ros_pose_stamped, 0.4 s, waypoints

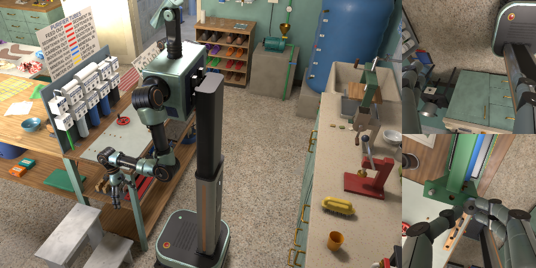R 419 -642 236, 0 0 -100, -89 -46 0, 17, tips 0 -17 145, 12 17 147, -12 16 146. L 224 311 77, -36 17 -92, -5 -99 -16, 126, tips 0 75 145, 12 -74 147, -12 -74 147. Base. Camera -485 1157 1293, 27 -74 -62, -94 -34 -1
right_pose: {position: {x: 0.4193, y: -0.6418, z: 0.2355}, orientation: {x: 0.853, y: -0.522, z: 0.001, w: 0.003}}
right_gripper: {position: 0.0166}
right_thumb: {thumb_x: 0.0000, thumb_y: -0.0171, thumb_z: 0.1450}
right_index: {index_x: 0.0115, index_y: 0.0169, index_z: 0.1467}
right_middle: {middle_x: -0.0115, middle_y: 0.0164, middle_z: 0.1460}
left_pose: {position: {x: 0.2235, y: 0.3113, z: 0.0768}, orientation: {x: -0.979, y: 0.011, z: 0.186, w: 0.083}}
left_gripper: {position: 0.1261}
left_thumb: {thumb_x: 0.0000, thumb_y: 0.0751, thumb_z: 0.1454}
left_index: {index_x: 0.0115, index_y: -0.0741, index_z: 0.1465}
left_middle: {middle_x: -0.0115, middle_y: -0.0741, middle_z: 0.1465}
base: {forward: 0.0000, left: 0.0000, turn_left: 0.000}

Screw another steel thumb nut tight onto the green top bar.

right_pose: {position: {x: 0.4179, y: -0.6415, z: 0.2380}, orientation: {x: 0.996, y: -0.085, z: 0.001, w: 0.001}}
right_gripper: {position: 0.0225}
right_thumb: {thumb_x: 0.0000, thumb_y: -0.0200, thumb_z: 0.1451}
right_index: {index_x: 0.0115, index_y: 0.0192, index_z: 0.1467}
right_middle: {middle_x: -0.0115, middle_y: 0.0188, middle_z: 0.1459}
left_pose: {position: {x: 0.2237, y: 0.3112, z: 0.0769}, orientation: {x: -0.979, y: 0.011, z: 0.186, w: 0.083}}
